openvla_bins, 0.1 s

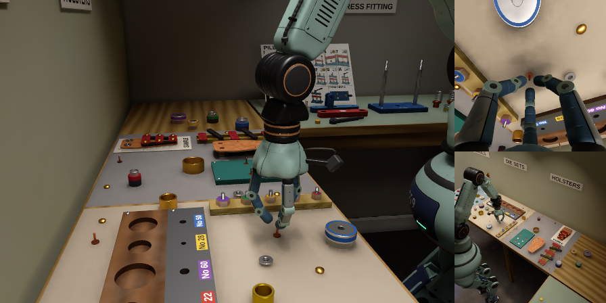R 90 118 679, 0 94 34, -74 23 -64, 15, tips 0 -16 147, 13 7 146, -14 7 147. Base. Camera 379, 0 -94 -33

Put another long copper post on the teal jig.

128 132 130 128 128 128 27 128 128 128 128 128 128 128 128 128 128 128 128
